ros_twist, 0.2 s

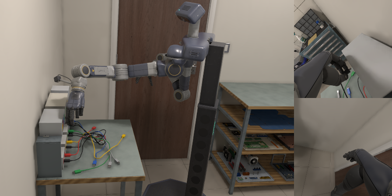R 390 -279 134, 0 0 -100, 100 0 0, 96, tips 15 -12 123, 21 106 124, 4 106 125, -13 107 122, -28 104 102. L 433 681 222, 2 4 -100, 33 -94 -3, 6, tips 15 -38 125, 24 -60 126, 5 -58 126, -10 -43 56, -22 -42 51. Base. Camera -224 1760 834, 26 -90 -36, -95 -30 8

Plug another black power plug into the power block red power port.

right_twist: {linear: {x: 0.000, y: 0.000, z: 0.000}, angular: {x: 0.00, y: 0.00, z: 0.00}}
right_gripper: {position: 0.096}
right_thumb: {thumb_x: 0.000, thumb_y: 0.000, thumb_z: 0.000}
right_index: {index_x: 0.000, index_y: 0.000, index_z: 0.000}
right_middle: {middle_x: 0.000, middle_y: 0.000, middle_z: 0.000}
right_ring: {ring_x: 0.000, ring_y: 0.000, ring_z: 0.000}
right_little: {little_x: 0.000, little_y: 0.000, little_z: 0.000}
left_twist: {linear: {x: 0.028, y: 0.014, z: -0.003}, angular: {x: 0.00, y: 0.00, z: 0.04}}
left_gripper: {position: 0.000}
left_thumb: {thumb_x: 0.000, thumb_y: 0.000, thumb_z: 0.000}
left_index: {index_x: 0.000, index_y: 0.000, index_z: 0.000}
left_middle: {middle_x: 0.000, middle_y: 0.000, middle_z: 0.000}
left_ring: {ring_x: 0.000, ring_y: 0.000, ring_z: 0.000}
left_little: {little_x: 0.000, little_y: 0.000, little_z: 0.000}
cmd_vel: {linear: {x: 0.000, y: 0.000}, angular: {z: 0.00}}
